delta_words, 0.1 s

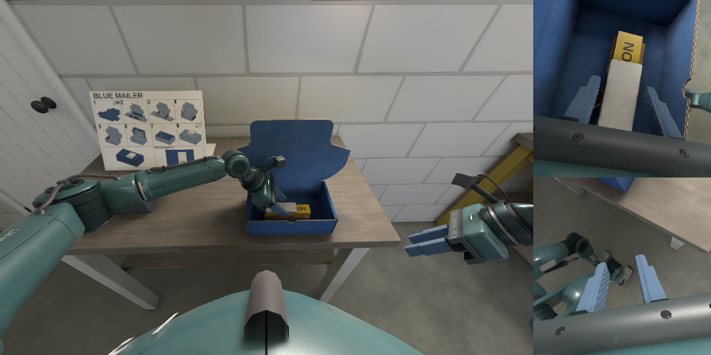R 311 372 193, -49 85 19, 68 24 69, 33. L 51 455 363, 61 79 0, 2 -1 -100, 52. Base. Head 0 43. Camera 1351, 0 68 73, 100 0 0

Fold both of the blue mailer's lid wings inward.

R left 2 up 6 away 25 tipaway 2 ccw 4 tipleft 2 L left 2 up 20 tipaway 0 close 19 B500500500 E500500
